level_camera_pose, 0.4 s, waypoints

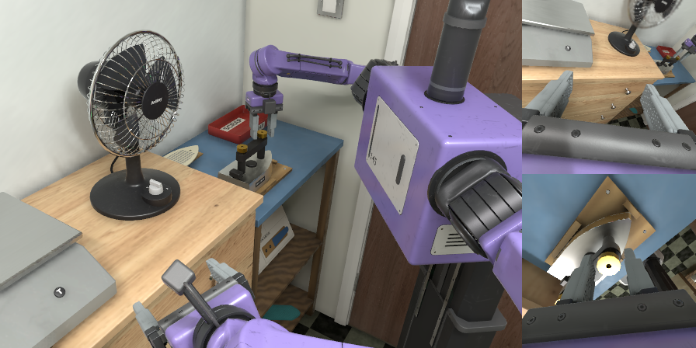R 38 636 1269, 0 100 0, 93 0 37, 42. L -77 455 450, -46 36 81, 80 -22 56, 94. Base. Camera 775, 3 52 85, 100 -5 0
R510659567500600500593500537042 L481614362454536581580478556094 B500500500

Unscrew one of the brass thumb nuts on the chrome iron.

R510659567500600500576500434042
